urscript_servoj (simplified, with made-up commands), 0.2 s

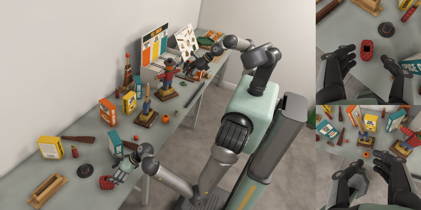R joints 111 72 -69 144 -84 8 -124, 450 -231 382, 56 26 -79, 36 -93 -5, 22, tips 0 -21 145, 23 19 146, 0 19 146, -23 19 146. L joints 2 14 24 122 -63 -85 167, 526 434 115, 56 36 -74, 54 -84 0, 61, tips 0 40 145, 23 -38 147, 0 -39 147, -23 -39 146. Torso joints 728. Base. Camera 75 910 1095, 34 -69 -63, -87 -49 6
right: servoj([1.9319, 1.2648, -1.1974, 2.5142, -1.4611, 0.1408, -2.1573])
right: rq_move(210)
right: set_thumb([0.000, -0.021, 0.145])
right: set_index([0.023, 0.019, 0.146])
right: set_middle([0.000, 0.019, 0.146])
right: set_ring([-0.023, 0.019, 0.146])
left: servoj([0.0310, 0.2503, 0.4242, 2.1283, -1.1056, -1.4863, 2.9093])
left: rq_move(131)
left: set_thumb([0.000, 0.040, 0.145])
left: set_index([0.023, -0.038, 0.147])
left: set_middle([0.000, -0.039, 0.147])
left: set_ring([-0.023, -0.039, 0.146])
set_torso([0.728])
set_base([0.000, 0.000, 0.0000])

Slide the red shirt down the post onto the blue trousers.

right: servoj([1.9333, 1.2641, -1.1968, 2.5134, -1.4621, 0.1423, -2.1571])
right: rq_move(209)
left: servoj([-0.0339, 0.4323, 0.2797, 2.0641, -0.8893, -1.3978, 2.9329])
left: rq_move(130)
left: set_index([0.023, -0.039, 0.147])
set_base([0.000, 0.000, 0.0005])
